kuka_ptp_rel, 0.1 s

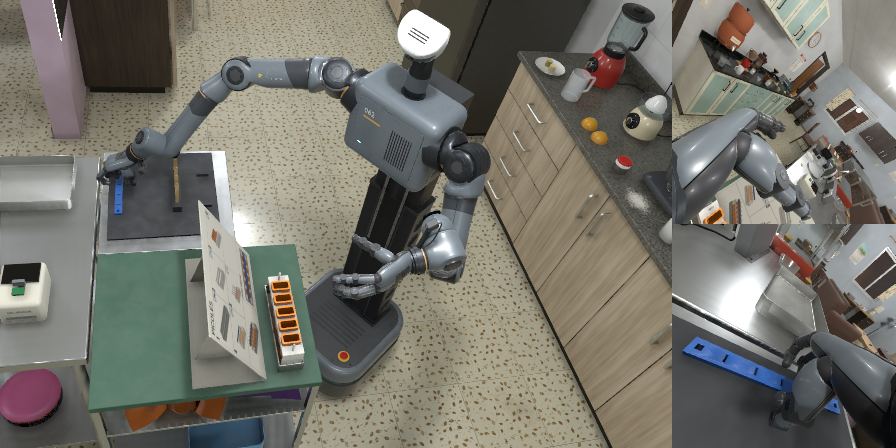R joints 53 69 -115 55 48 -16 107, 558 -662 895, 1 -2 -100, 65 -76 2, 22, tips 17 20 107, 26 73 109, 6 44 75, -13 40 67. L joints 15 20 18 135 54 -76 80, 555 217 1363, 34 -93 -16, -92 -36 14, 96, tips 17 13 122, 29 -106 123, 6 -107 125, -18 -107 121. Torso joints 824. Base. Camera 1258 572 2351, -58 -33 -75, -65 74 17

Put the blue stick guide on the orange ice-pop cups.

R: PTP_REL {A1 -0.16, A2 -0.30, A3 0.05, A4 -0.36, A5 0.07, A6 0.07, A7 0.00}
R: GRIP(22.1)
